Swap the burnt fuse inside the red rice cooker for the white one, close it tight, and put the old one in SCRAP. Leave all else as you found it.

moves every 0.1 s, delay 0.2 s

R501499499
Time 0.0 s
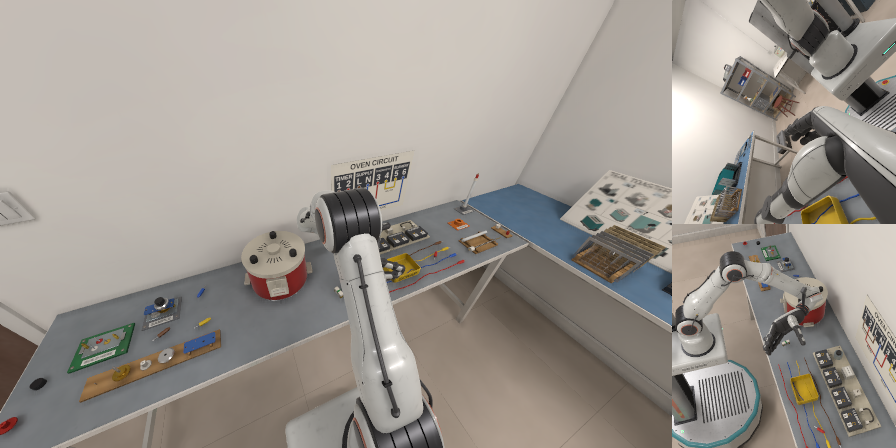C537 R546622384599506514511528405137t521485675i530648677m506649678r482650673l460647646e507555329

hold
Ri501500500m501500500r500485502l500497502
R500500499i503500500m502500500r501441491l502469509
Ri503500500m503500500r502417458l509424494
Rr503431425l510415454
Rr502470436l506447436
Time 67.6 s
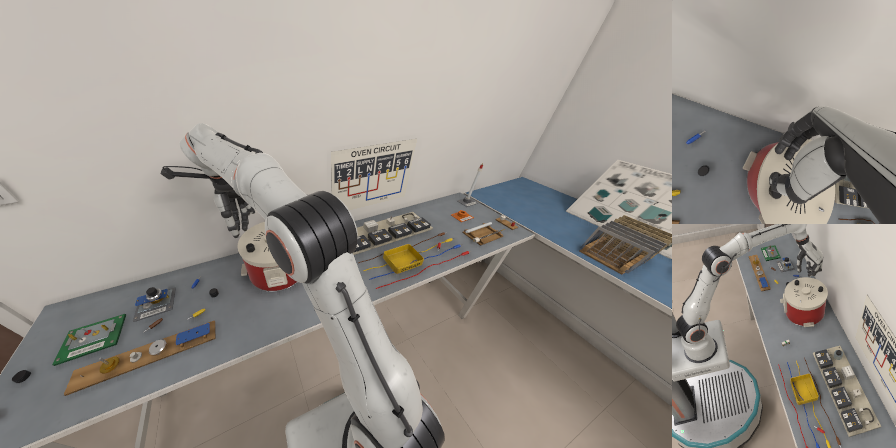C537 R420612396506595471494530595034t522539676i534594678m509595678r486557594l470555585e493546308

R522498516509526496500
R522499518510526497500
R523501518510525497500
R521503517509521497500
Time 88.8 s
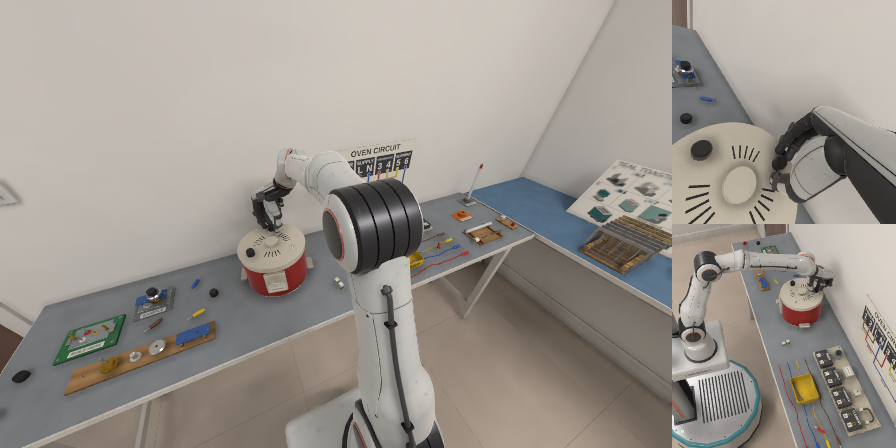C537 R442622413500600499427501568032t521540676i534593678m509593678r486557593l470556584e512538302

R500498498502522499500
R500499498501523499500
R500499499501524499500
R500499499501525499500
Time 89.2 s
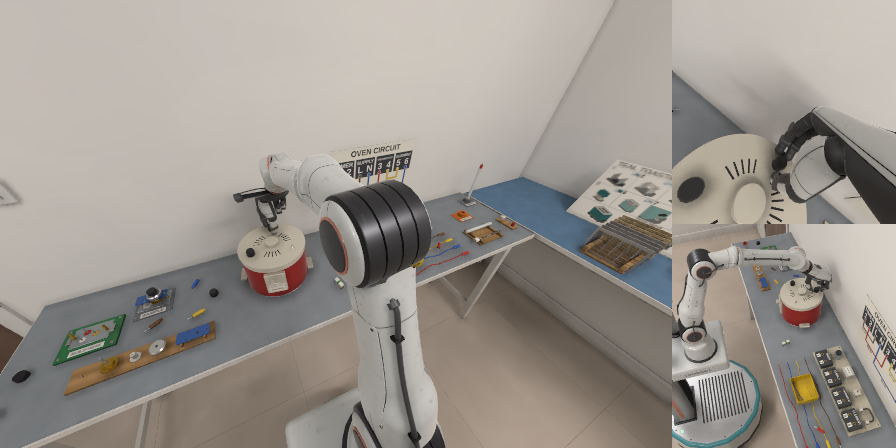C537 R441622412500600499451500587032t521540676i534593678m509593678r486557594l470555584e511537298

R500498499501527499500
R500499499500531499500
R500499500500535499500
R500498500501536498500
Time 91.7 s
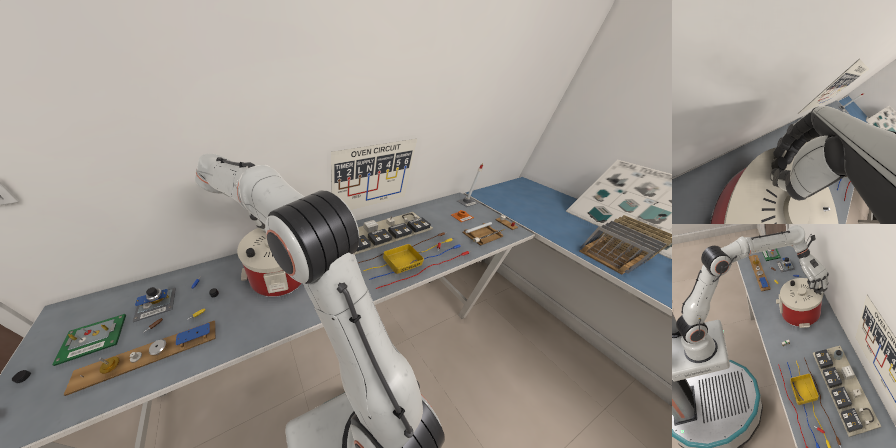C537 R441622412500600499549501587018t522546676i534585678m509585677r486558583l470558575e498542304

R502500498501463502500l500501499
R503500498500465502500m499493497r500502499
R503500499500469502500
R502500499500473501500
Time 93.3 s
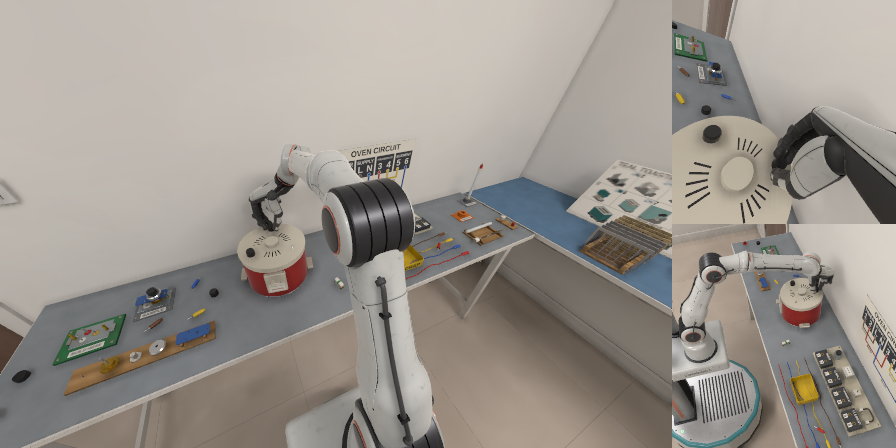C537 R441622413501600501404500529017t522546676i534585678m508585678r486561580l469560572e511544314

R502500501498462501500
R501499501498468500500
R501499500498476500500t499513496i499492497m500494497
R501500500499486500500t499506499i499496499m500497499
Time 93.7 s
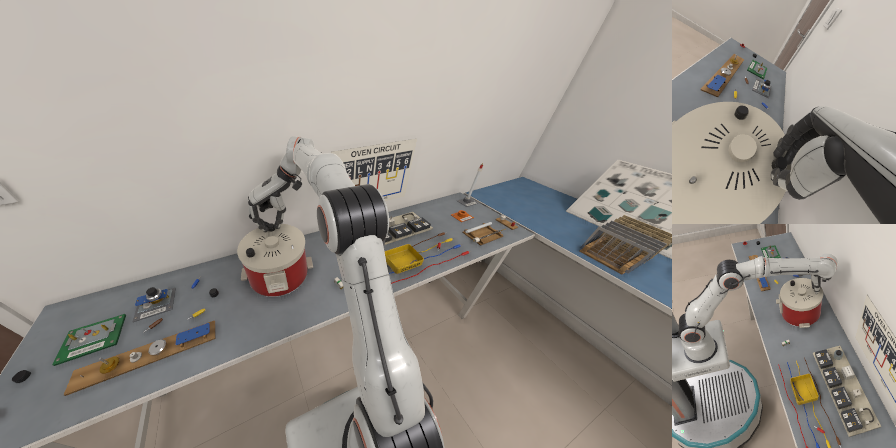C537 R441622413499600501403500475017t522546676i534585678m508585678r486561580l469560572e506556329

R501499500499495499500t500499500i500501500m500501500
R501499500499500499500
R501500500499502500500t500498500i500501500m500501500
R501500499500508500500t500498500i500502500m500502500
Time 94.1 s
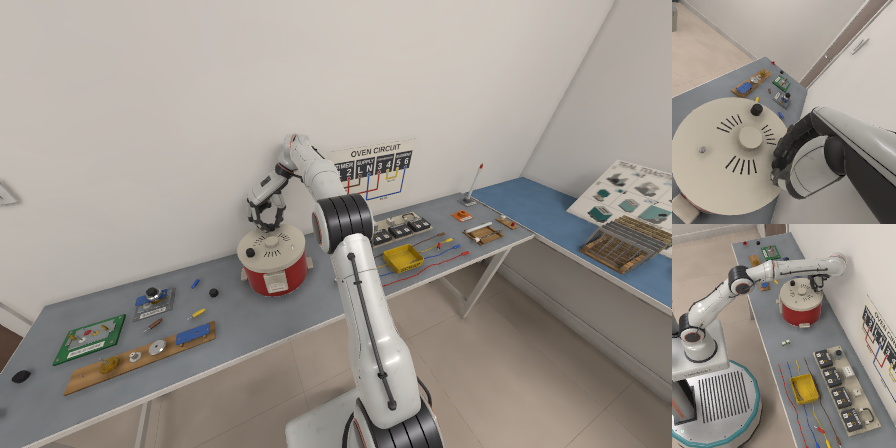C537 R441622413500600501409500459020t522545676i534587679m508586678r486561580l469560572e504561334

R501500499500514500500t500496500i499504500m500504500
R501498498500523500500t500495500i499507499m500506500r500499502l501497504
R501498499500531500500t500497500i500505499r500497509l500498504
R501498498501536500500m501503500r500498506l501497508
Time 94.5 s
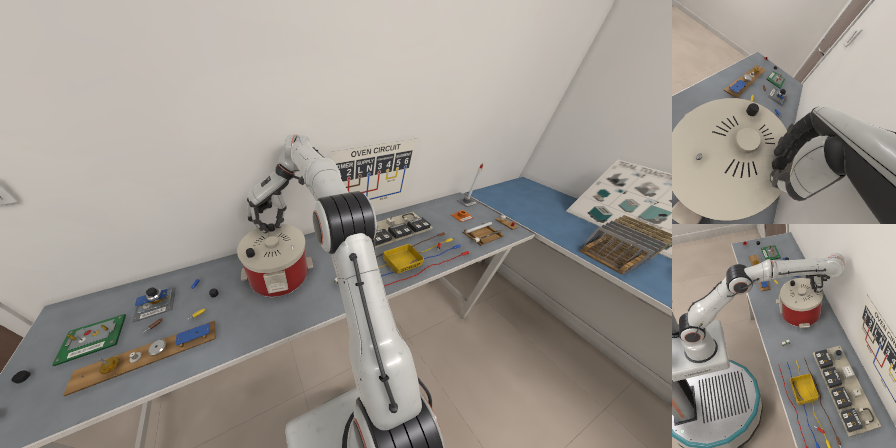C537 R441622413500600500405500469025t522543676i534589679m508588678r486561580l469560572e506558331

R501499498502537500500l501499504
R501498497502536500500i500499500r500500503
R501498498502535500500l500500502
R500498498502533500500r500500503
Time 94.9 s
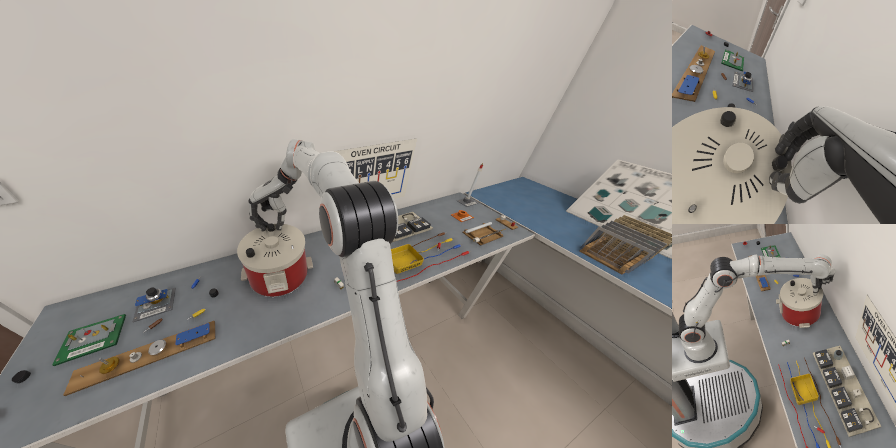C537 R441623413500600499402501519033t522540676i534594678m509593678r486558587l469556580e510545316

R500499498501530499500r500500503l500500502
R500498498501527499500r500500503l501500502
R500498499502524499500r500500503l501500502
R500499498502523500500r500499502l501500502
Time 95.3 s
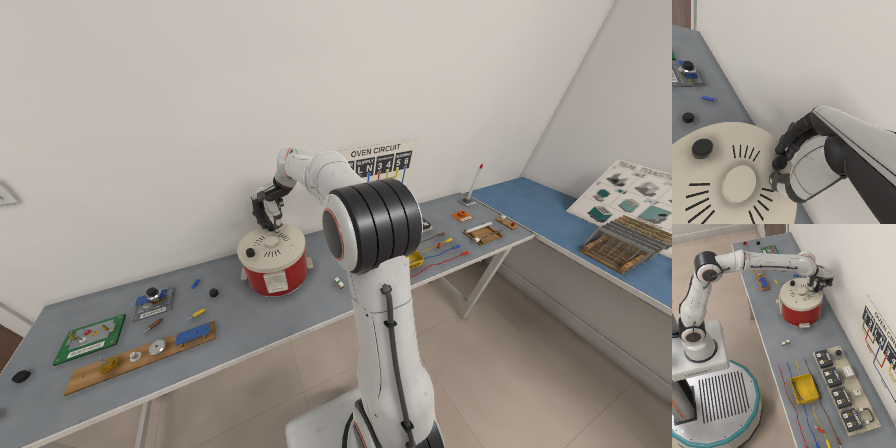C537 R441622412500600498426501567032t522540676i534593678m509593678r486558591l469556582e512538302

R499499498501523500500l500499502
R500498499501523499500
R500499499501523498500
R500499499501525499500
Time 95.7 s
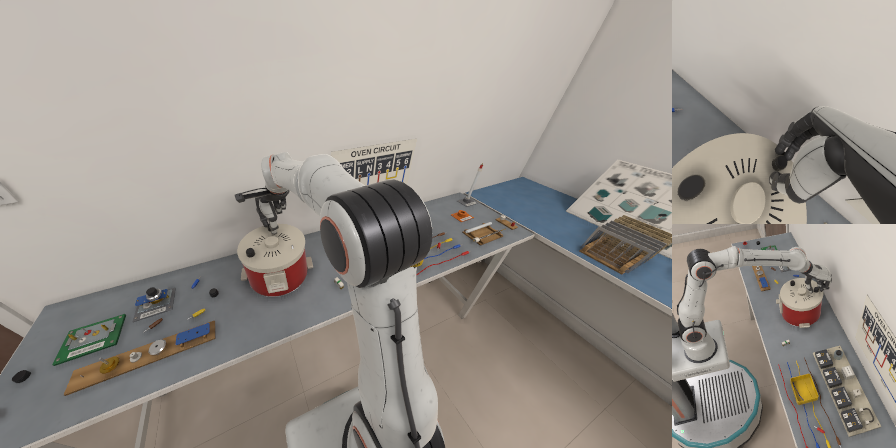C537 R441622412499600499454500589032t522540676i534593678m509593678r486557594l470555585e511537298

R500499499501527499500
R500498499500530499500
R500498499500534498500
R500498500501536498500
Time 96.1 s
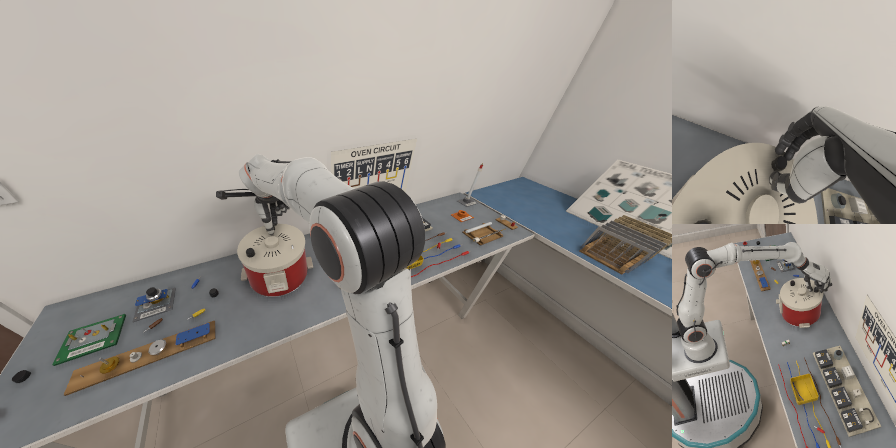C537 R441622412499600499491500600032t522540676i534593678m509593678r486557594l469555585e507537298

R499499500501537498500
R499499500500537498500
R500499499500537499500i500501500m500499500
R500500499500532499500t500504500i500497500m500495500
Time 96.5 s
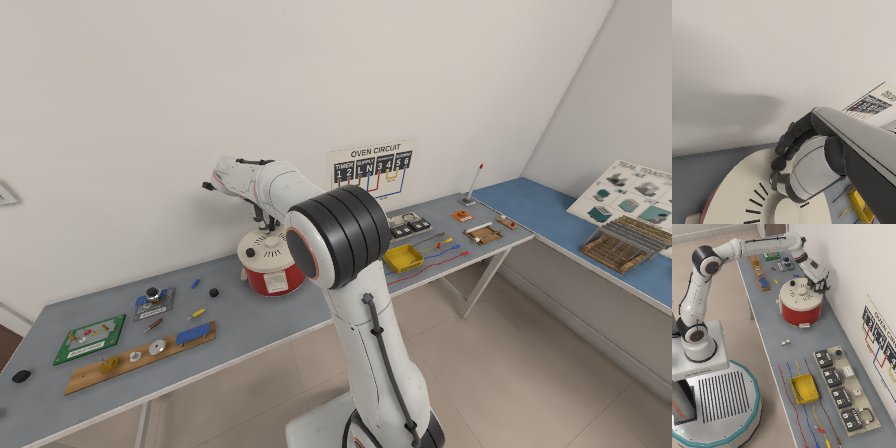C537 R441622412499600500544500590032t522540676i534593678m509593678r486557594l469555585e497543305

R500500499499525499500
R500500499499516499500t499504500i500496500m500495500
Rt499503500i500496500m500495500
Rt500503500m500495500
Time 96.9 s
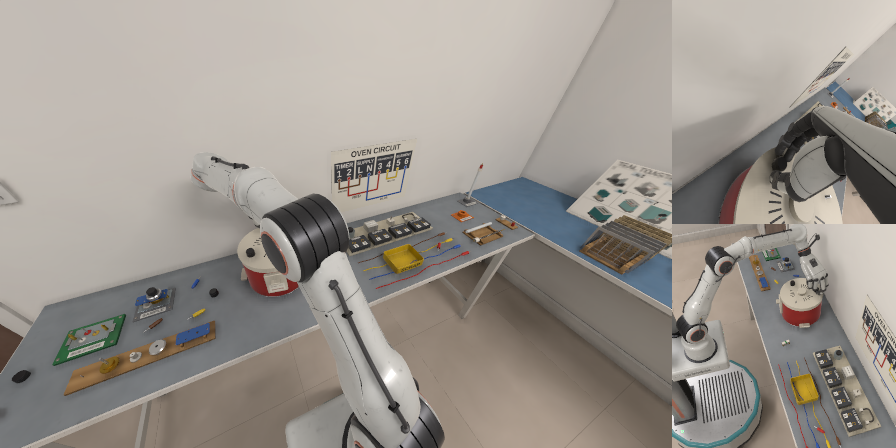C537 R441622412499600501575500566027t522543676i534591678m509589678r486557594l469555585e490549311

Rt500504500i500496500m500500499
R501499500500501500500t500499500i500496500
Ri500499500
Rt501506498i499499499m500495499r500500499l501501499
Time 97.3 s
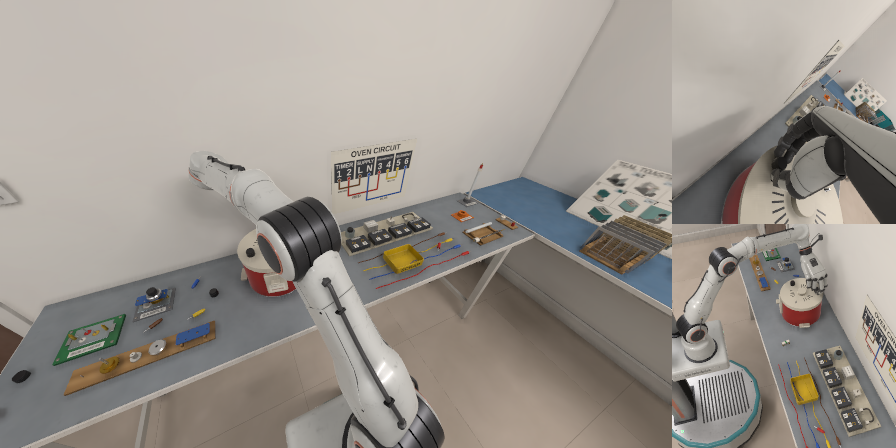C537 R440622412500600500579500561020t521545677i534587678m509587678r486557594l469555585e488551313

Rt501512497i499497498m499493498r500500496l501501496
Rt501510498i499497499
Rt501511497i499496499m500494498r500500496l501501496
R502499499500498500500m500493498r500500496l501501496
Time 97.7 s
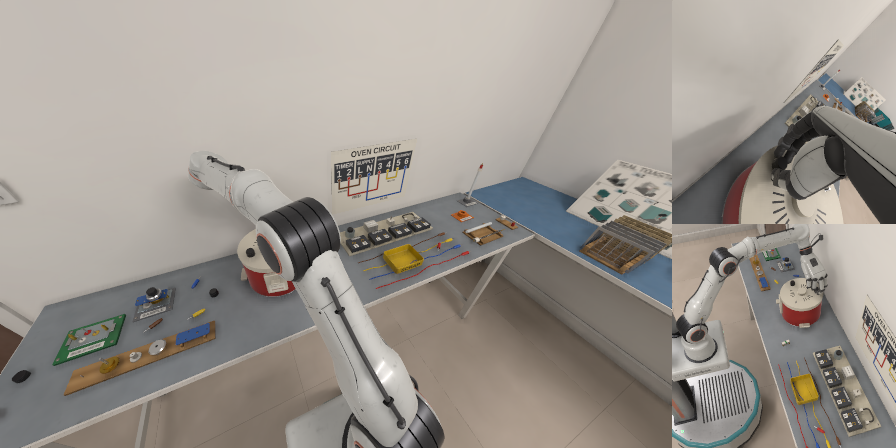C537 R440622412500600500579500561018t521546676i533586677m509586678r486557590l470556582e488551313

R502499499500491500500r500500496
R502499499500483500500t500511497i500495499r500501496l500501497
R502499499500473500500t500513496r500501496l500501497
R502499499500466501500t499515496i499494498m500493497r499501496l500501497
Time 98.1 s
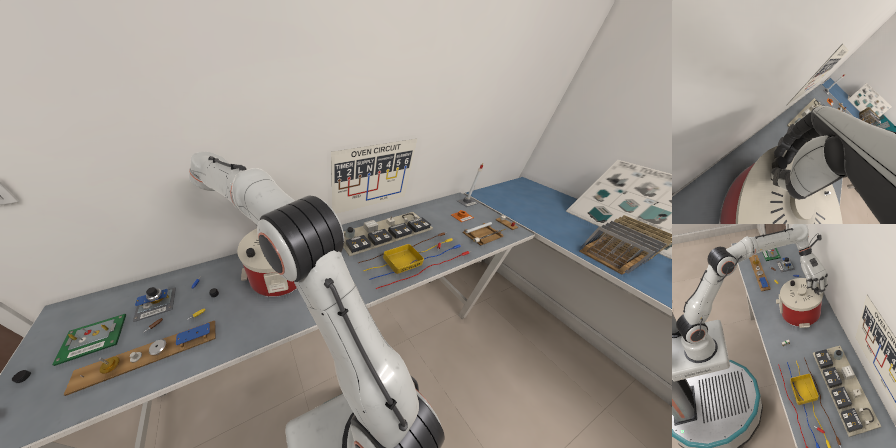C537 R441622412500600500571500571018t522546676i533586677m509585678r486557586l470557577e491548310

R502499499500463501500r499501496l500501497
R502499499500462501500l500501497
R502499499500463501500r500502498l500501498
R503500498500464502500
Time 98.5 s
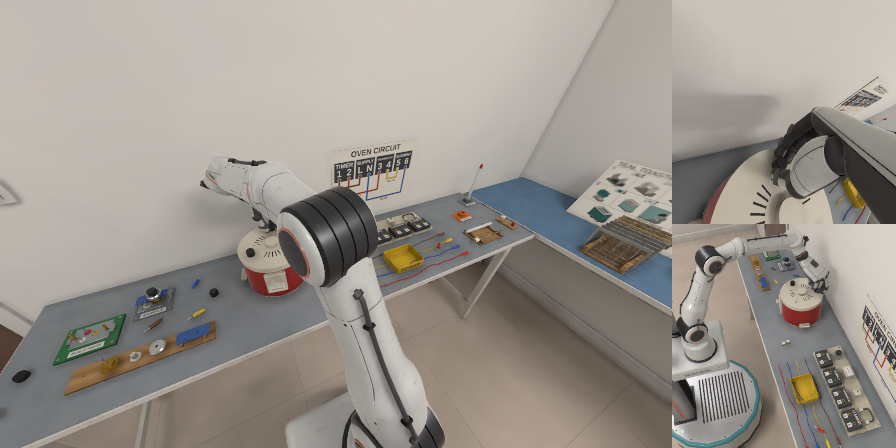C537 R441622412501600499525500597018t522547676i533585677m509585678r486558581l469559573e502540301

R503500498500466502500
R503500499500469502500m499492497r499502499
R502500499500473502500
R502500499500475502500
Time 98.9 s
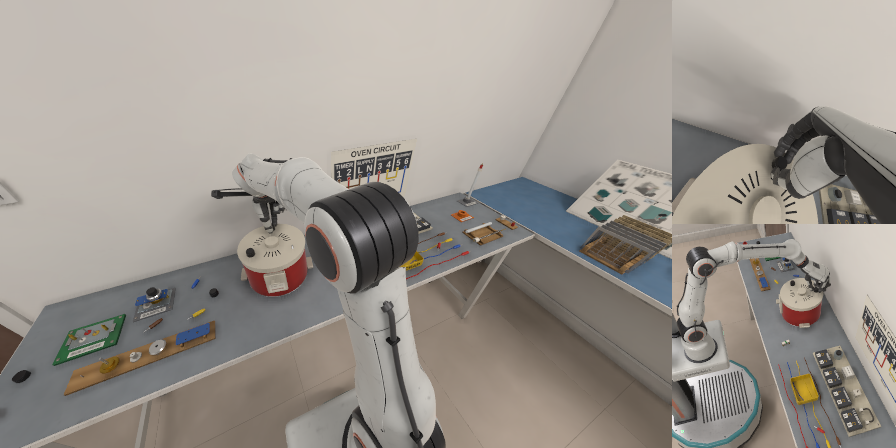C537 R441622412501600499475501597017t522547676i533586677m509585678r486560580l469560572e509537297

R502500499500477501500
R502500500500477501500
R502500500499476501500t498514496
R502500500499476501500
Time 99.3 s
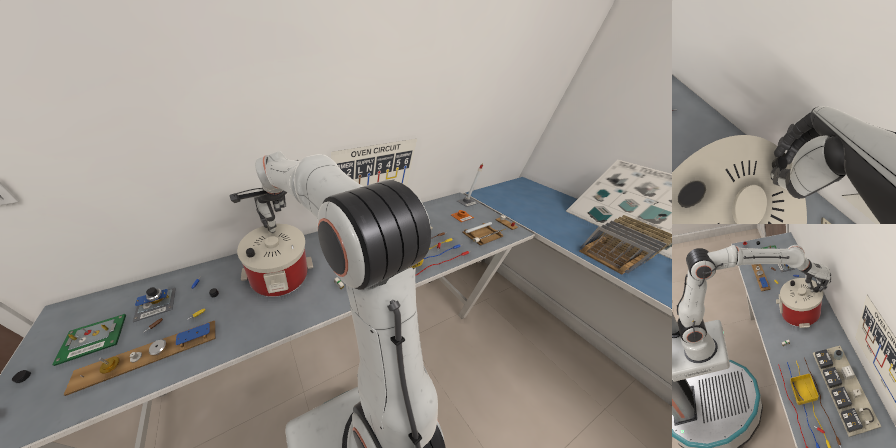C537 R441622412501600500443500582017t522547676i533586677m508585678r485561579l469560572e512537299

R502500500499474502500
R502500500499472502500
R502500500499469501500
R502500500499466501500
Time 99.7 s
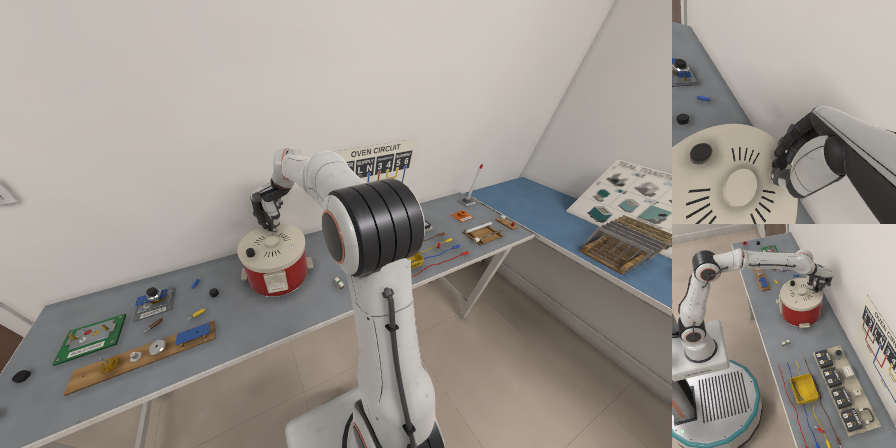C537 R441622412501600500416500554017t522547676i533586677m508585678r485561579l469560572e512539306

R501500500499464501500
R501500501499463501500
R501499501499463501500
R501499501498463501500t497514496
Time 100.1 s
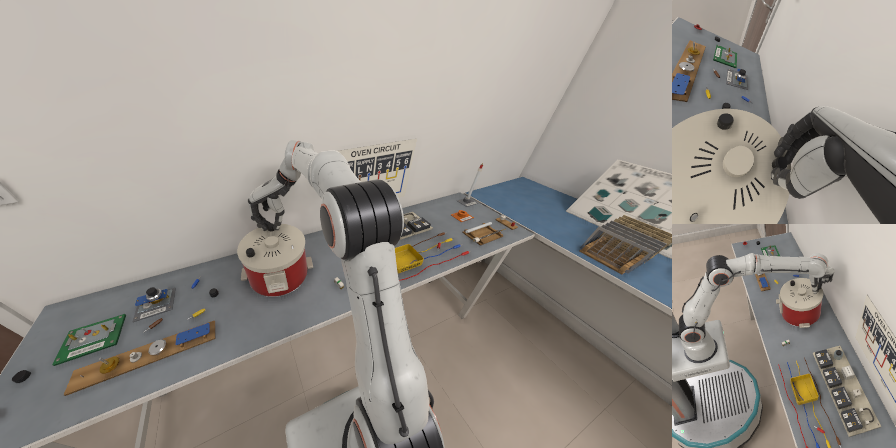C537 R441622413501600501400500505017t522547676i533586677m508585678r485561579l469560572e509547319

R501500501498470500500
R501500500498479500500t498510497i500495499m500494498
R501499500499489500500t499503499i500498500m500498499
Rt500499500i500501500m500501500
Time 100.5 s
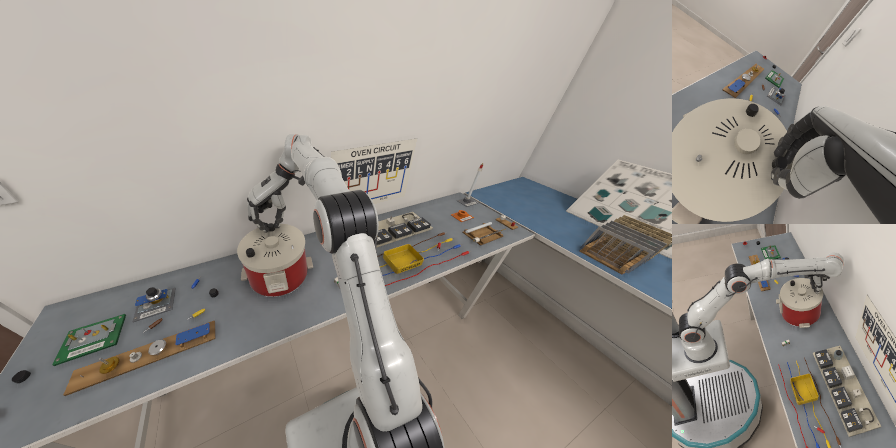C537 R441622413500600501408500462017t521547676i533586677m508585678r485561579l469560572e505559333

R501500500499501500500t500499500i499501500
R501500500499504500500t500498500i499502500m500501500
R501500499500509500500t500498500i500502500m500502500
R501499499500516500500t500495500i500505500m500506500r500499502l500499502
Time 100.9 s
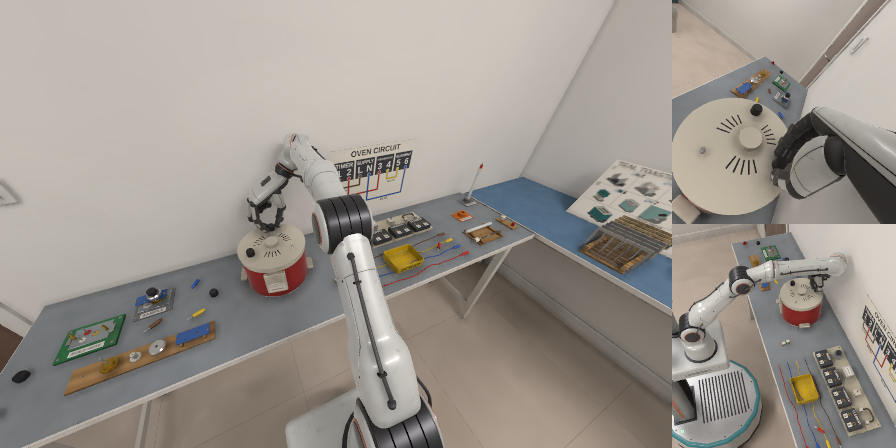C537 R441622413500600500408500460021t522545676i533588678m508587678r485561579l469560572e504561334

R501498498500526500500i500506500l500500504
R501498498501533500500i500503500r500497508l500498505
R500498498501537500500r500498506l501497508
R500498498502537500500t500499500
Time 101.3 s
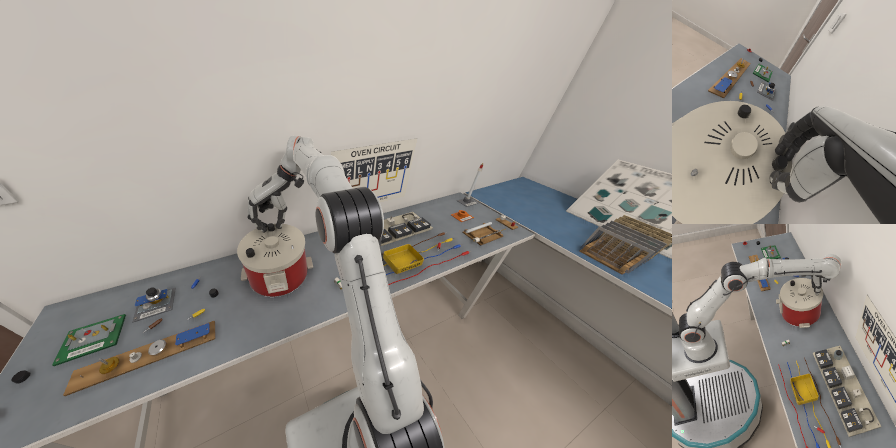C537 R441623413500600499400500495032t522541676i533594678m508593678r486559583l468559576e508550323

R501499498502536500500r500500503l501500504
R501498498502535500500m501500500r500500503l501500502
R500498498502531500500r500500503l501500502
R500498498502528499500r500500503
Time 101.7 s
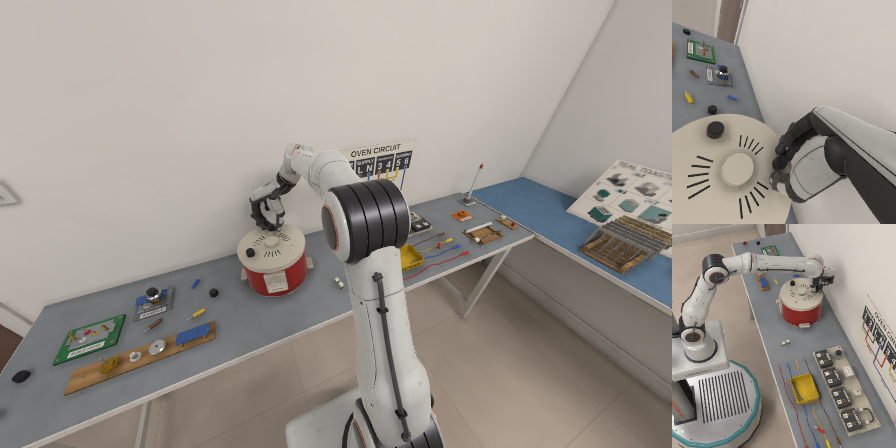C537 R441623413500600499409500542032t522540676i533593678m508593678r486558589l469556582e511542312

R500498498501526499500r500500503l501499501
R500498499501525499500l501499501
R500499499501523499500r500499502
R499499498501522499500
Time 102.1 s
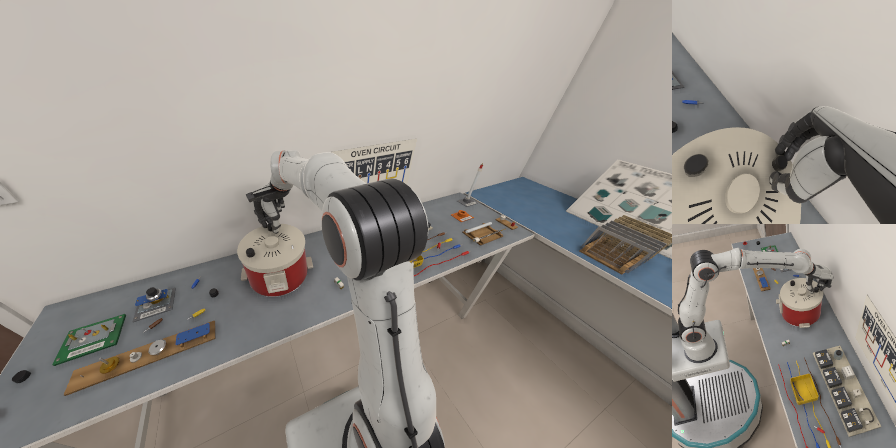C537 R441622412500600499434501575032t521540676i533593678m509593678r486558592l470556584e512538302

R500498498501523499500r500500501
R500498499501524499500
R500499499501526499500
R500499499501528499500
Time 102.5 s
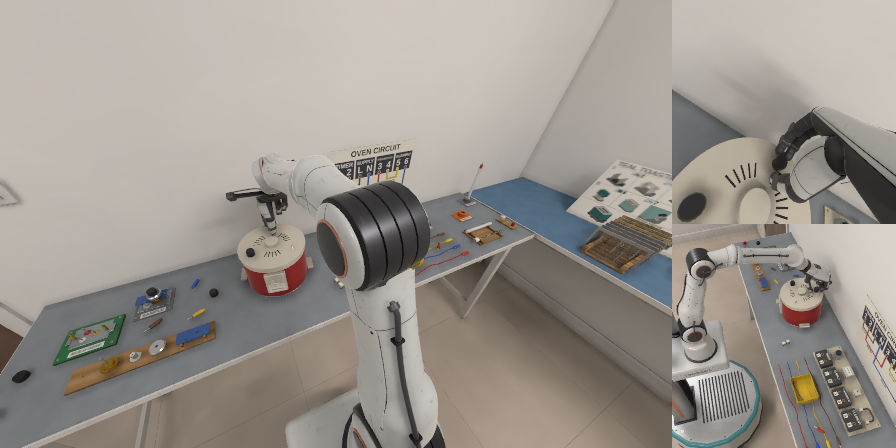C537 R441622412499600499464501593032t521540676i533593678m509593678r486557594l470555585e511537298

R500498499501532498500
R500498500501536498500
R499499500501537498500
R500499500501536499500
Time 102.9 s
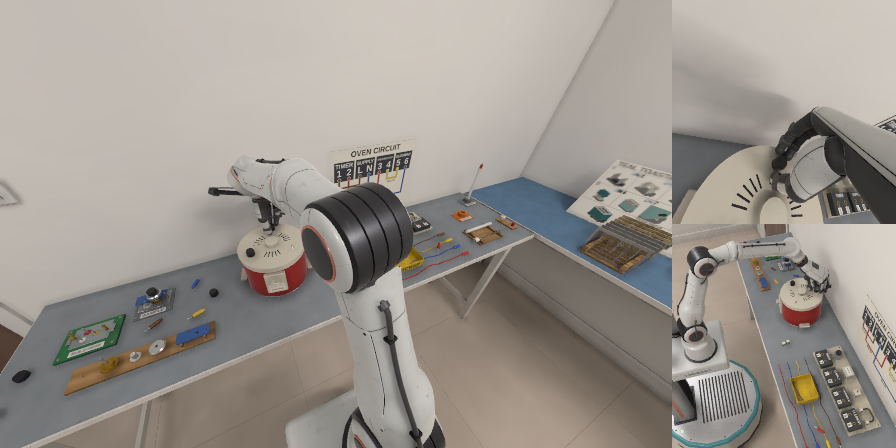C537 R441622412499600500515501599032t521540676i533593678m509593678r486557594l470555585e505538299

R500499500500537499500
R500499499499537498500t500502500i500498500m500497500
R499499499499530498500t500504500i500496500m500495500
R499500499500521499500t500504500i500496500m500495500
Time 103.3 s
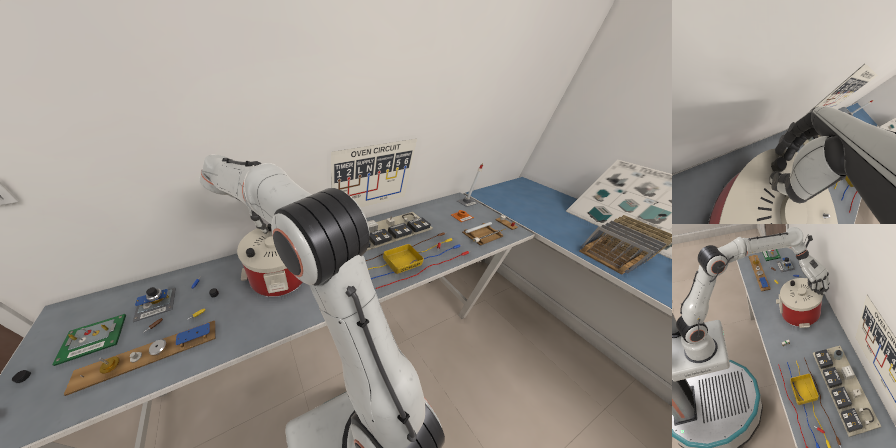C537 R441622412499600500559501581032t521540676i533593678m509593678r486557594l470555585e497543305

R501499499500513499500t500504500i500496500m500495500
Rt500503500i500496500m500494500
R501499499499501500500t500504500i500495500m500500499
Rt500499500i500495500
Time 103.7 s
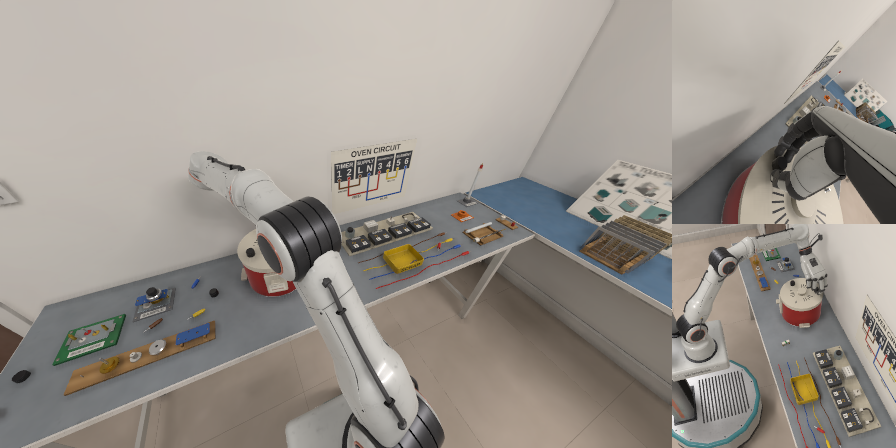C537 R441622412500600501579500561022t522544676i533588678m509587679r486557594l470555585e489551312

Rt500503499i500499499m499496498
Rt500508498i499497499m499492499r500500496l500501497
Rt501513497i499495498m499491498l501500496
Rt500511497m500493498r500500496l501501496
Rr500500496l501501496
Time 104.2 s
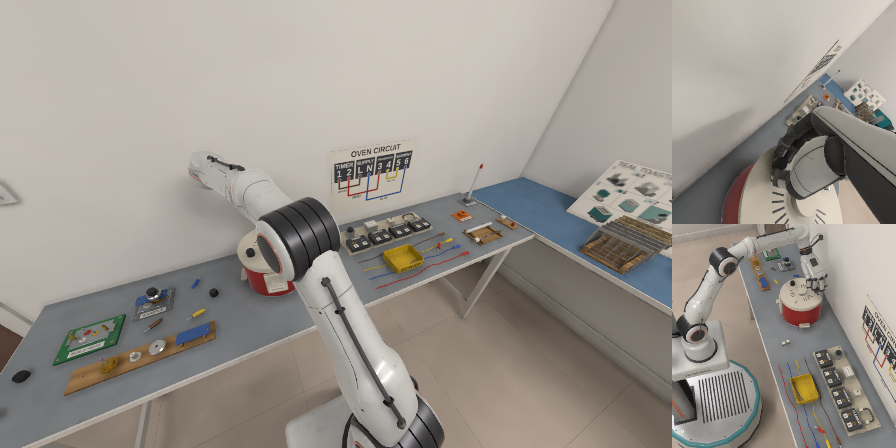C537 R440622412500600500579500561020t522545676i534586678m509586678r486557593l470555584e488551313

R501499500500493500500r500500496
R502499500500485500500r500501496l501501497
R502499499500475500500t501511497m500493497r500501496l500501497
R502499499500467501500t501513496i499494498m500493497r500501496l500501497
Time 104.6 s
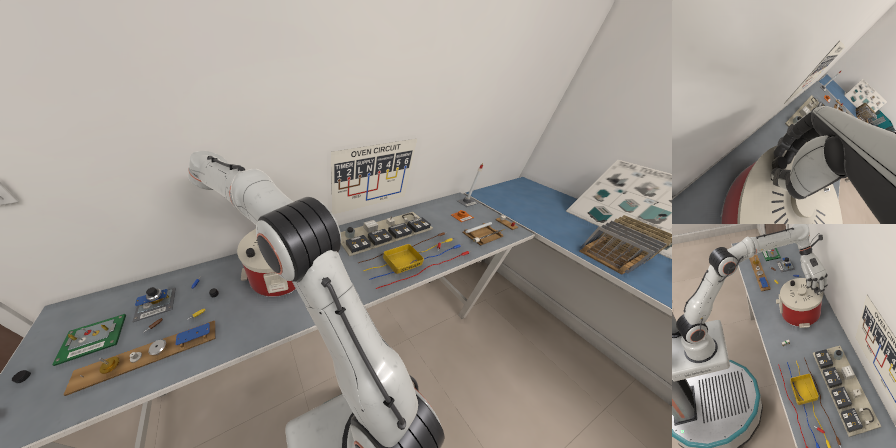C537 R440622412500600500577500564018t522546676i534586678m509586678r486557587l470557579e489550312

R502499499500464501500t501515496m500492497r500501496l500501497
R502499499500462501500t500515496l500501497
R502499499501463502500i499493498r499502498
R502500499500463502500r499502498l500501498
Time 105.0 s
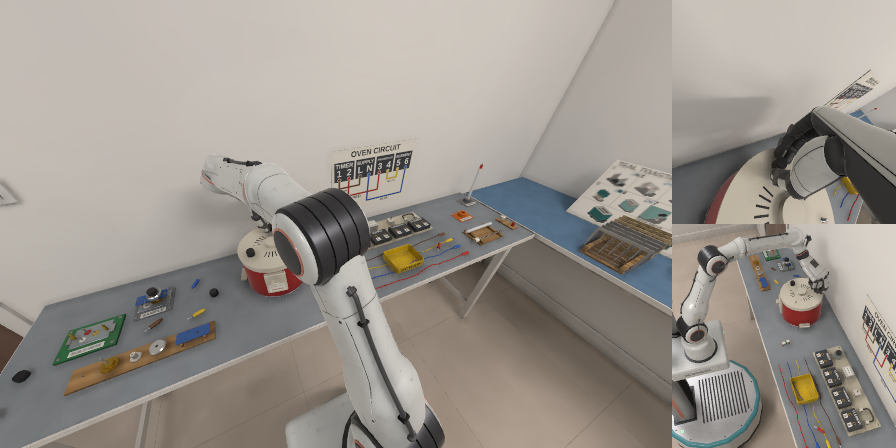C537 R441622412501600499541501591018t523546676i534585678m509585678r486558582l470558575e498542304

R502500499500466502500
R502500499500469502500
R502500498500472502500
R502500499500475502500
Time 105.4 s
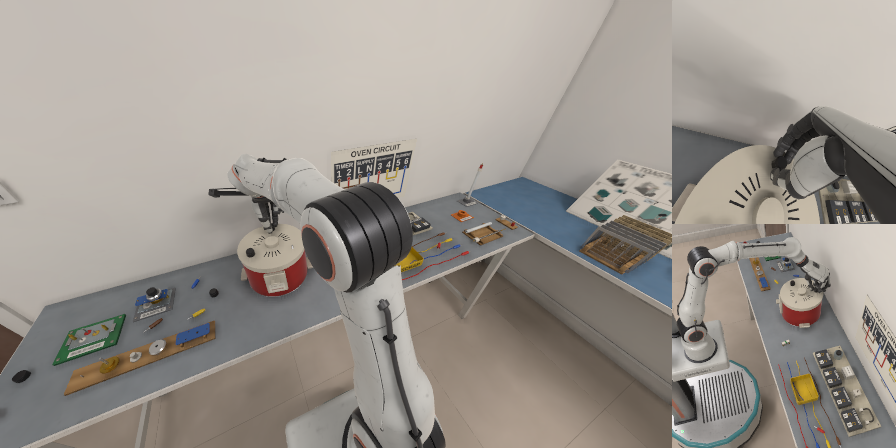C537 R441622412501600499482501598018t523546676i534585678m509585678r486560580l469559572e509537298

R502500499500477502500
R501500499500477501500
R501500499499476501500
R501500499499476501500
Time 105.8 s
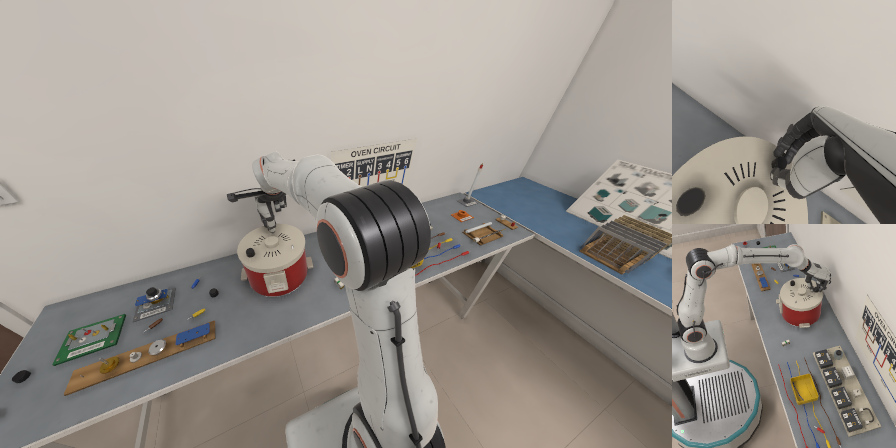C537 R441622412501600500451500587018t523547676i534586678m509585678r486560580l469559572e511537298

R501500499499475502500
R501500499499473502500
R501500499499469501500
R501500499499467501500t498514495r500501499
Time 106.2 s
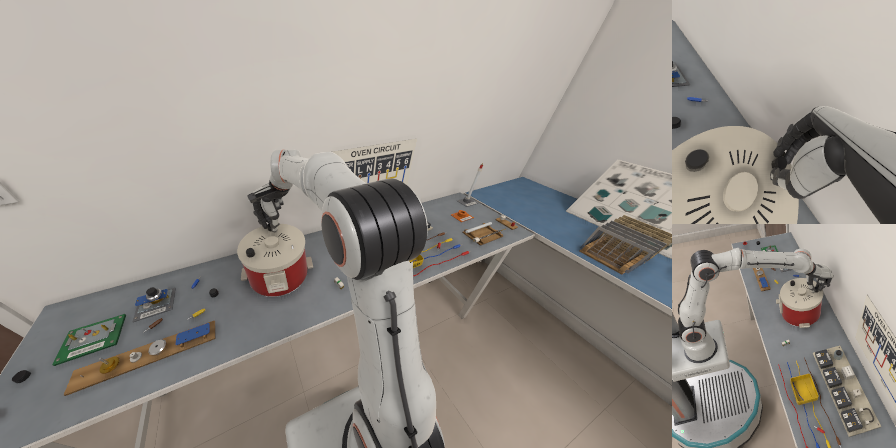C537 R441622413501600501424500565018t523546676i534585678m509585678r486560580l469559572e512538303

R501500499498465501500
R501500500498463501500
R501500500498462501500
R502499500498463501500
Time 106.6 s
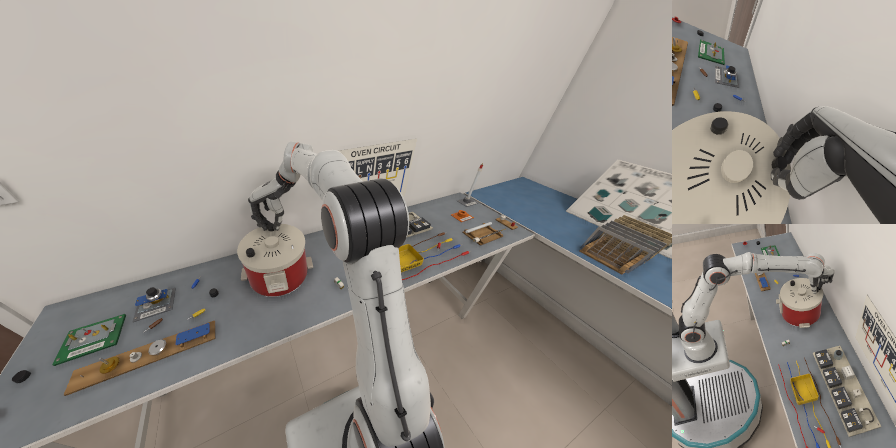C537 R441622413500600501401500514018t522546676i534585678m509585678r486561579l469559572e510547318

R501499500498468500500
R501499500499477500500t500512497i498494498m500494498
R501499500499487500500t500505499i499498499m500497499
Rt500499500i500501500m500501500
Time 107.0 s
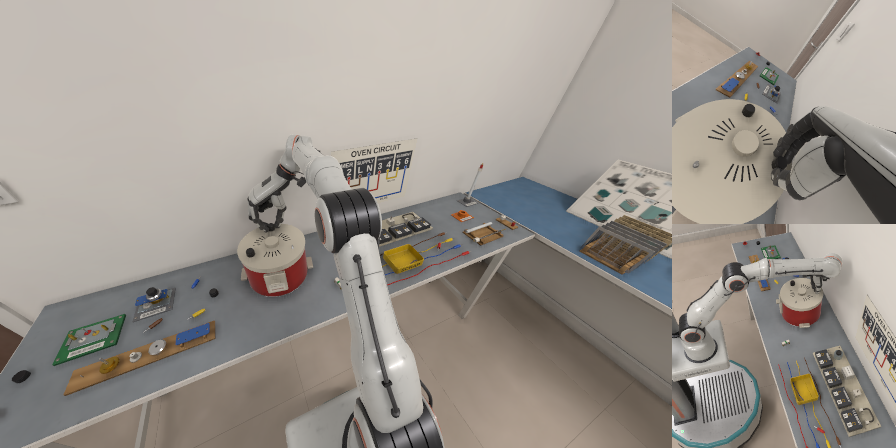C537 R441622413500600501406500465018t522546676i534585678m509585678r486561579l469559572e505559332

R501500499499501499500
R501500499499503499500t499498500i500501500m500502500
R501499499499508500500t499498500i500502500m500502500
R502499499500515500500t500496500i500505500m500505500r500500501l500500501
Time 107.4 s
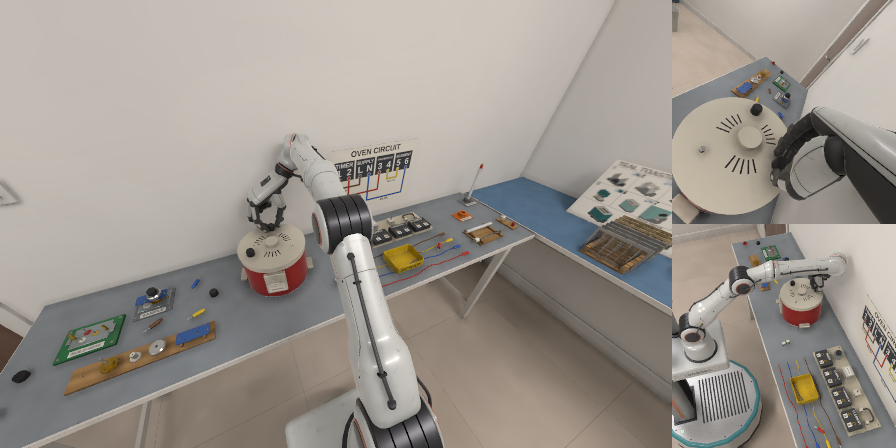C537 R441622413500600500408500460021t522544676i534587678m509587678r486561579l469559572e504561334

R502498498501524500500t500495500i500506500m500506500r500499502l500499502
R501499498501532500500t500497500i500504500r500497509l501497507
R501498498501536500500r500498506l502496507
R500498498501536500500r500499504l501498507
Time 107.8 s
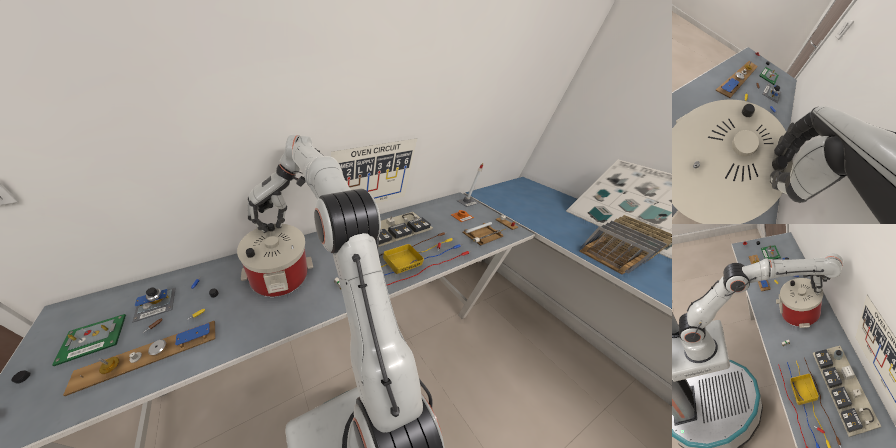C537 R441622413500600499401500487032t522540676i534593678m509593678r486560581l468559573e508551324

R500498498502536500500r500498505l501499505
R501499498502534500500l500501504
R501498498502532500500r500499504l501500503
R500499499502530499500r500500503
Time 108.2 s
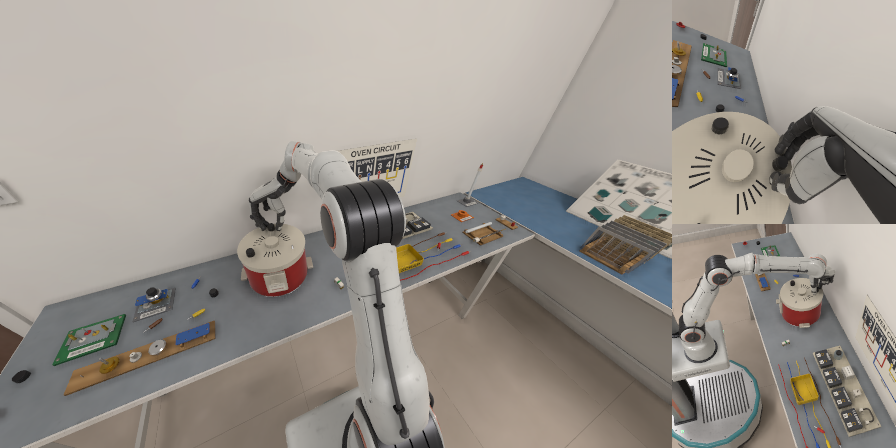C537 R441622413500600498406501533033t521539676i534593678m509594678r486557588l470555581e511543312

R499499499502526499500r500501502
R500498499501525499500r500501502
R501498498501524500500
R500499498501523500500
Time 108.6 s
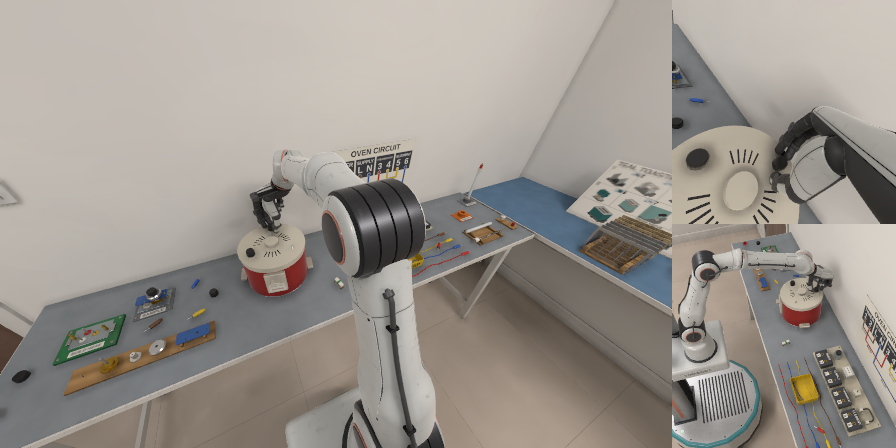C537 R441622413500600499429501571033t521539676i534593678m509594678r486556593l470555584e512538302

R500499499501522499500
R500499499501523498500
R500499499501526498500
R500498499501528499500
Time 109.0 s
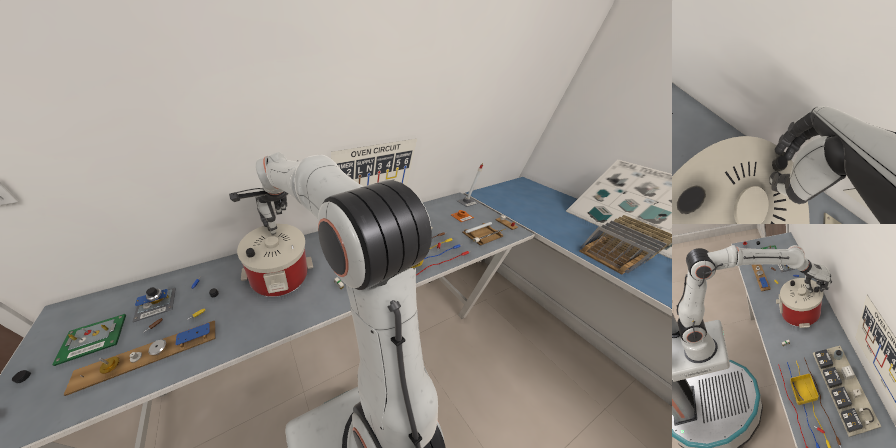C537 R441622412499600499462501592033t521539676i534593678m509594678r486557594l470555584e510537297

R500498499501531499500
R500498499501534499500
R500499500501537498500
R500499500500537498500
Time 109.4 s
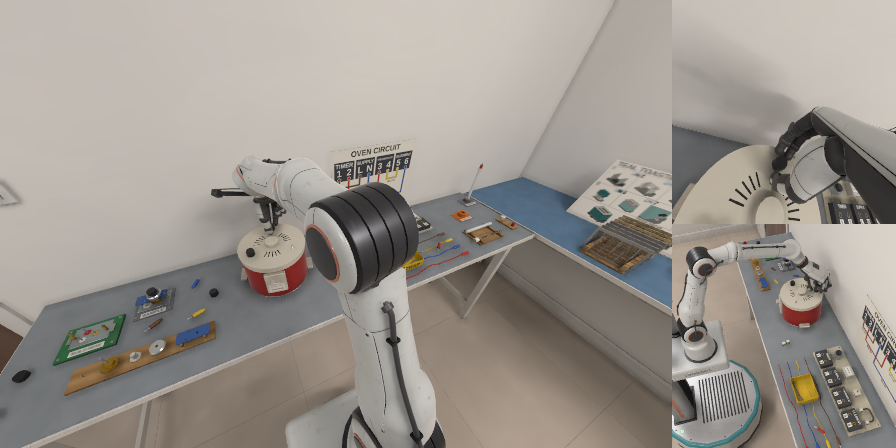C537 R441622412499600500505500600033t521539676i534593678m509594678r486557594l470555584e505538299

R499499500500537498500
R500499500500536499500i500499500m500498499
R500499499500532499500t500503500i500495500m500494499
R500499499499524499500m500494500
